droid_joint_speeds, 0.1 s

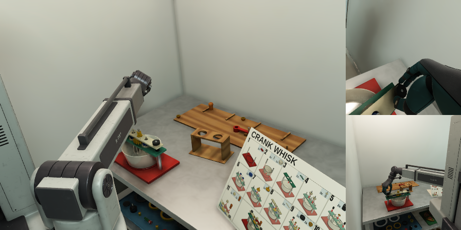R joints -47 91 111 36 -83 -79, 380 516 1010, 0 0 -100, -55 83 0, 30, tips 15 25 122, 23 70 123, 7 70 123, -8 31 78, -18 32 70. Torso joints 696. Base. Camera -40 -710 1701, 42 78 -47, 84 -52 -11

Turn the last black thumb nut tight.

[0.01, 0.00, -0.012, -0.03, 0.05, 0.03, 0.69, 0.002, -0.010, 0.001, 0.010, -0.022, 0.000, 0.000, -0.029, 0.000, 0.000, 0.000, 0.000, 0.000, 0.000, 0.000, 0.000, 0.000, 0.000, 0.00]
